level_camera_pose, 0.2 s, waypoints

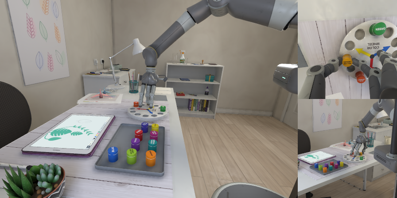R 12 274 852, -1 100 -5, -22 -5 -97, 24, tips 0 -25 175, 30 95 176, 0 22 177, -30 96 176. Base. Camera 323, 1 30 96, 100 -3 0
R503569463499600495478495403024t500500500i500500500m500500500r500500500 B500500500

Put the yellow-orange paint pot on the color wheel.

R503569463499600495478495403009t500506498m500490497
